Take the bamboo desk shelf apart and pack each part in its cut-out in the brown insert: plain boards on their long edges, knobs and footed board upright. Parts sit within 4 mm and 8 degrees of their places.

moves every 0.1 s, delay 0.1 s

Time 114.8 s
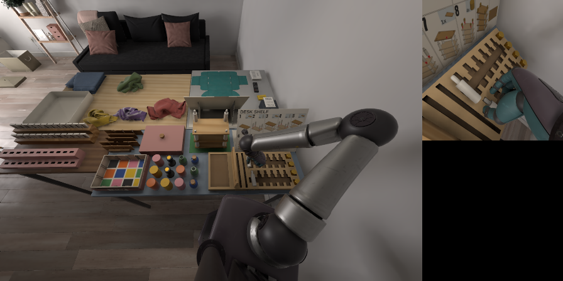C558 R560689334482598494597518514016t515525624i515569626m506543569r490541561l478540555e598571302

R486474545525493508500r500500502l501499503
R485475543525493508500m500500502r500500502
R485477539525493508500m500500502
R485478537525493508500m500500502r499501501l500501501
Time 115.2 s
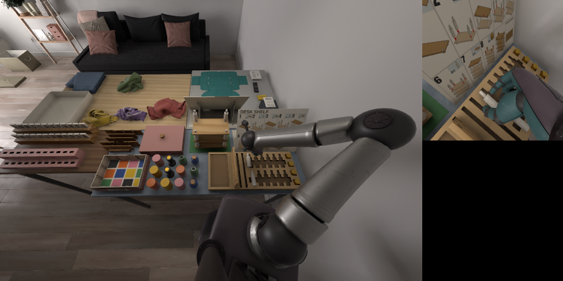C558 R555681350474595518594521527015t515526624i515569626m507543571r491539564l479538558e598567298

R486479534525494508500m500500502r499501501e512507495
R486480531525493509500m500500502
R485481528525493509500
R485482525525493508500
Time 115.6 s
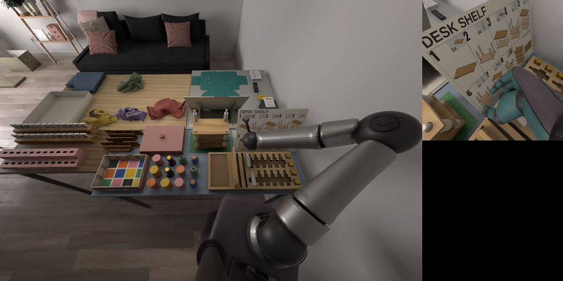C558 R550674363463584540590520539015t515526624i515569626m507543573r490540566l479539559e601568296

R485483523525494508500
R485484520524494508500
R484485518525493508500
R484486516525493508500e523546504
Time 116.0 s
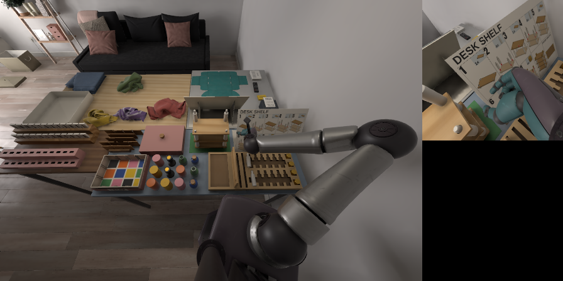C558 R545668372453567557585516550015t515526624i515569626m507543574r490540566l479539559e607575297

R482487517525493508500e522551505
R481488518525493509500e517553507
R479489521524493508500e509553511
R477491523523494508500
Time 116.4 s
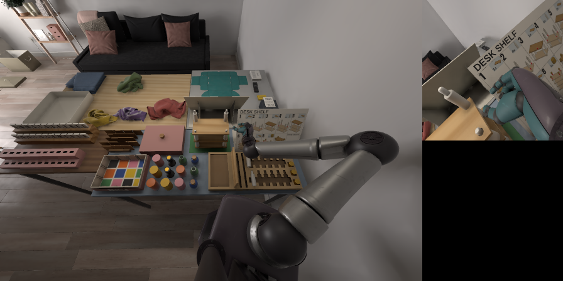C558 R539663378443546568579509560015t515526624i515569626m507543574r490540566l479539559e613590298

R476495525518495506500
R478499523513497504500
R484501516507498502500
R491501508
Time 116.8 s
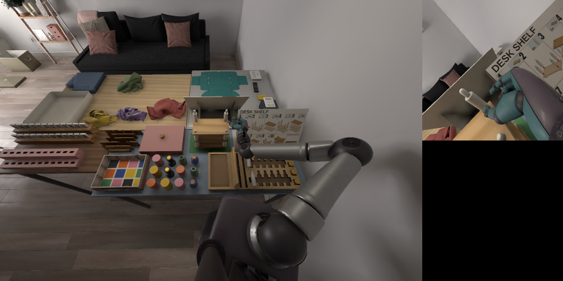C558 R531661386436527572575501566015t515526624i515569626m507543574r490540566l479539559e613604303

hold
R499499500
hold
hold
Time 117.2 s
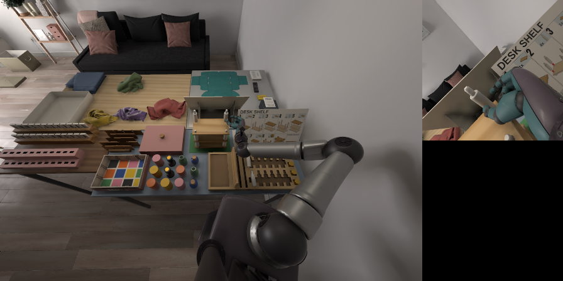C558 R529661389436524573575500566015t515526624i515569626m507543574r490540566l479539559e612606305

R495500504t500495500i500505499
R491502509500501500500
R488503512t500495500i500504500
R488504512
R492502508
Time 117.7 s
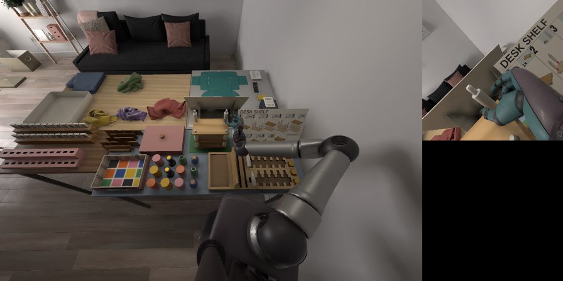C558 R526662391436524573575500566022t515521624i515573625m507543574r490540566l479539559e609607308

hold
hold
hold
Rt500505500i500494500
hold
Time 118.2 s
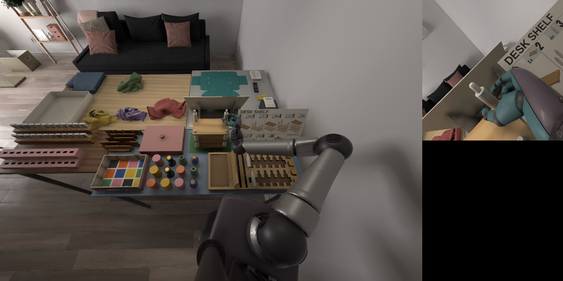C558 R524662393436524573575500566023t515520624i515574626m507543574r490540566l479539559e607608310

R500499499t500505500i500494500
Rt500504500i500494500
Rt500504500i500494500
Rt500504500i501494500
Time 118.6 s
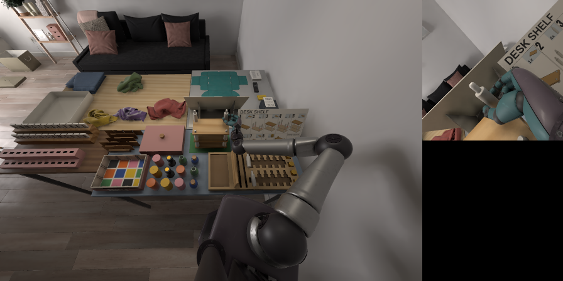C558 R524662393436524573575500566014t515526624i515567626m507543574r490540566l479539559e607608310

Rt500504500i501493500
Rt500503499i500495498
Rt501508498i501490497m500501498r500500498l500500498
Rt501514496i502486495m500500497r500500497
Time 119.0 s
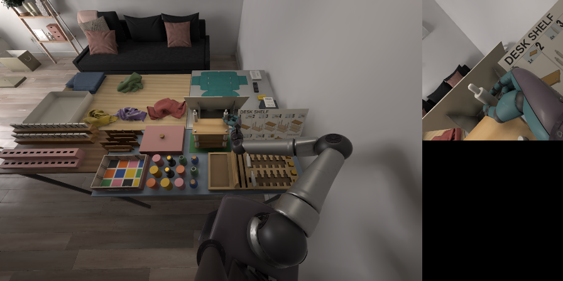C558 R524662393436524573575500566010t515527625i515563626m507543574r490540566l479539559e607608310

Rt501515496m500500497l501500497
R500495499t501516496i502485495m500500497r500500497
R500490498m500500497r500500497l501501498
R502483497499500500500t502515496m500500497l501500498
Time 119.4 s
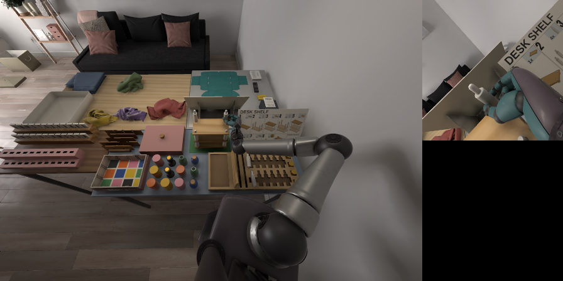C558 R524662393436524573575500566009t515528624i515562626m507544571r490540563l479539557e607608310

R504479494497501499500m500500497r500500497l500500498
R510482488492503497500
R517489482487505495500m500500497r500501497l500500498
R522500475481506494500
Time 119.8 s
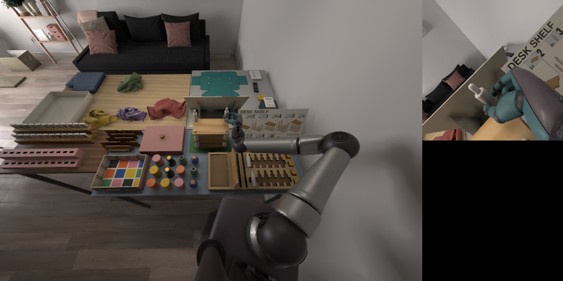C558 R525657392437527573576501565009t515528624i515562626m507544567r490540560l479540554e608602308

R525507472479507493500m500500497r500501498l500501498e502459483
R526513470477507493500e498463484
R527517470477508493500
R527519470476508493500m500501499r500501499l500501499
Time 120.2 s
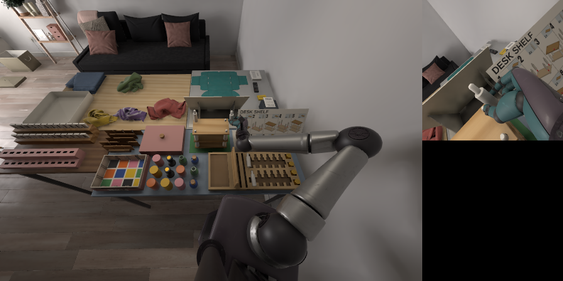C558 R533659384445547569581509558009t515528624i515562626m507544564r490541557l478541552e609589303

R527521470476508492500
R527522470476508492500
R526522471476508492500r500502499
R526522471476508493500e492481494
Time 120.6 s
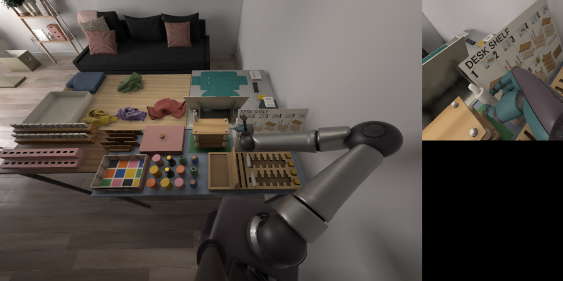C558 R542666375456568559587516547010t515528624i515562626m507545563r490542556l478542551e606578299

R526522471476508493500e493486496
R527522471476508493500e494490498
R527523472476508492500e494493502
R527523472476507492500
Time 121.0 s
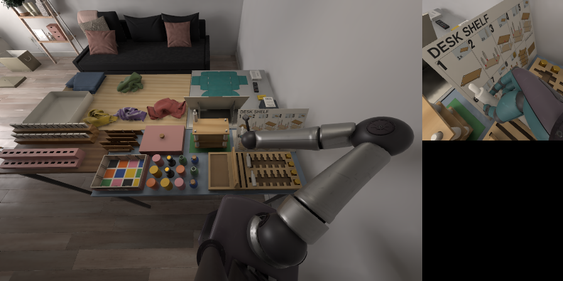C558 R551674365466584542592519535010t515528624i515562626m507545563r490543556l478542551e604573298

R526524472476507493500
R526524472476508493500
R526526472476508493500
R527528472476508492500
